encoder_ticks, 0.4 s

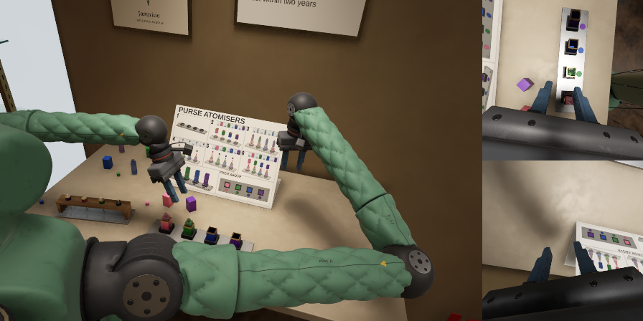R joints -24 82 45 114 92 -112 20, 528 -664 1032, 0 0 -100, 0 100 0, 40. L joints 92 6 -84 112 -80 73 -16, 466 -300 990, -21 -32 -92, -84 54 0, 37. Torso joints 564. Base. Camera -342 -317 1638, 82 -17 -54, -16 -99 6
1775,2981,2564,3350,3089,776,2276,40,3098,2114,1096,3327,1142,2882,1865,37,564,0,0,2048

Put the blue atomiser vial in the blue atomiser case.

1775,2979,2565,3350,3089,774,2275,40,3101,2151,1098,3243,1192,2998,1570,37,564,0,0,2048
